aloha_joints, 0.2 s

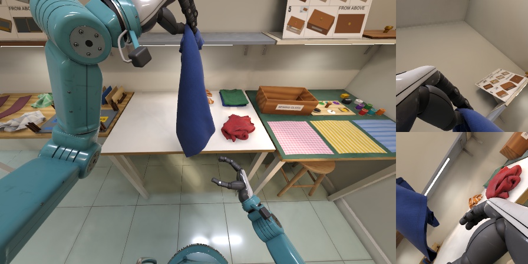R joints -17 12 -14 111 142 -18 -42, 403 -85 884, 39 91 15, 92 -40 0, 78, tips 15 0 124, 21 93 126, 4 93 125. L joints 70 14 -26 117 38 -63 20, 542 4 1292, 61 -59 -53, -38 37 -85, 0, tips 2 -41 122, 20 -40 121, 7 -56 127. Torso joints 283. Base. Head -1 46. Camera 158 -1 1339, 70 -1 -72, -2 -100 0
[1.227, 0.242, -0.448, 2.044, 0.667, -1.094, 0.347, 0.00, 0.002, -0.041, 0.122, 0.020, -0.040, 0.121, 0.007, -0.056, 0.127, -0.300, 0.207, -0.240, 1.936, 2.481, -0.318, -0.741, 0.82, 0.015, 0.000, 0.124, 0.021, 0.093, 0.126, 0.004, 0.093, 0.125, 0.283, 0.000, 0.000, 0.000, -0.017, 0.800]

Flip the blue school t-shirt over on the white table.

[1.227, 0.243, -0.447, 2.043, 0.668, -1.093, 0.347, 0.00, 0.018, -0.069, 0.109, 0.019, -0.028, 0.114, 0.005, -0.041, 0.119, -0.270, 0.187, -0.270, 1.925, 2.462, -0.289, -0.741, 0.72, 0.015, 0.008, 0.124, 0.021, 0.087, 0.126, 0.004, 0.085, 0.125, 0.283, 0.000, 0.000, 0.000, -0.017, 0.800]
